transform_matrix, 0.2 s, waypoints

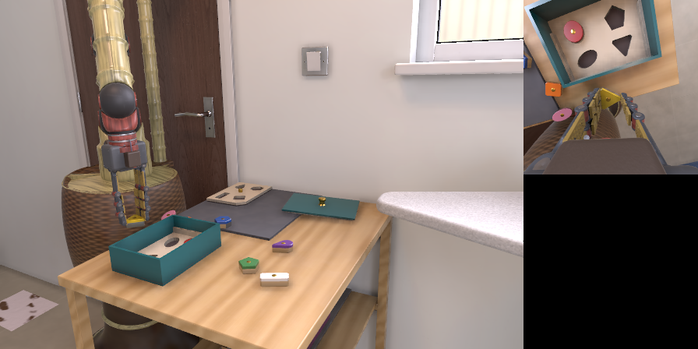R 308 -194 85, 0 0 -100, -16 -99 0, 39. Camera 1128 -768 436, -57 78 -27, 81 58 -3
matrix: 0.988 -0.155 0.003 0.308 -0.155 -0.988 -0.001 -0.194 0.003 0.000 -1.000 0.085; gripper: 0.039

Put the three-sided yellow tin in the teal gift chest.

matrix: 1.000 0.001 0.002 0.328 0.001 -1.000 -0.001 -0.204 0.002 0.001 -1.000 0.105; gripper: 0.032
